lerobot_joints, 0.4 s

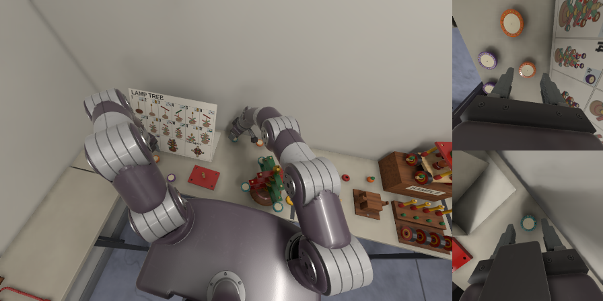R joints -27 71 21 43 22 30 -52, 566 114 60, 16 29 -94, 87 -49 0, 56. L joints 45 39 51 64 0 25 -149, 346 478 57, 0 0 -100, 97 -24 0, 56. Torso joints 803. Base. Camera 8 20 863, 49 13 -86, 25 -97 0
{"right_j1.pos": -26.7, "right_j2.pos": 71.0, "right_j3.pos": 20.9, "right_j4.pos": 43.0, "right_j5.pos": 22.2, "right_j6.pos": 30.4, "right_j7.pos": -51.8, "right_grip.pos": 60, "left_j1.pos": 45.3, "left_j2.pos": 39.4, "left_j3.pos": 51.2, "left_j4.pos": 64.4, "left_j5.pos": -0.1, "left_j6.pos": 25.0, "left_j7.pos": -149.3, "left_grip.pos": 60, "t1.pos": 803.4, "forward.pos": 0.0, "left.pos": 0.0, "turn_left.pos": 0.0}

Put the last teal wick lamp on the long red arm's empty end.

{"right_j1.pos": -26.7, "right_j2.pos": 74.1, "right_j3.pos": 20.3, "right_j4.pos": 41.0, "right_j5.pos": 22.5, "right_j6.pos": 30.0, "right_j7.pos": -52.2, "right_grip.pos": 60, "left_j1.pos": 45.3, "left_j2.pos": 39.5, "left_j3.pos": 51.2, "left_j4.pos": 64.4, "left_j5.pos": -0.1, "left_j6.pos": 25.0, "left_j7.pos": -149.3, "left_grip.pos": 60, "t1.pos": 803.3, "forward.pos": 0.0, "left.pos": -0.1, "turn_left.pos": 0.0}
